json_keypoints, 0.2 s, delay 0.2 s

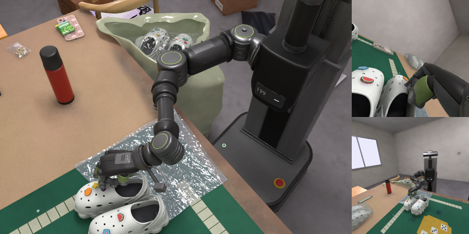R 672 -162 101, 36 -18 -92, 56 -74 36, 0, tips 23 46 76, 21 54 110, 6 50 71, -12 46 64, -27 44 58. Camera 878 260 982, -46 -39 -80, -65 76 1
{"arm": {"points": [629.3, -140.6, 211.2, 666.5, -154.7, 97.5, 677.8, -169.5, 104.8], "thumb": [22.6, 45.9, 75.8], "index": [20.8, 54.3, 110.2], "middle": [6.2, 49.7, 70.7], "ring": [-12.3, 45.8, 63.8], "little": [-26.6, 43.7, 57.9]}}

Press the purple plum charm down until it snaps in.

{"arm": {"points": [632.1, -140.7, 186.1, 665.2, -154.5, 71.1, 676.7, -169.4, 77.9], "thumb": [22.7, 46.3, 76.6], "index": [22.4, 44.8, 106.3], "middle": [6.2, 49.7, 70.6], "ring": [-12.4, 45.8, 63.7], "little": [-27.1, 43.8, 58.6]}}
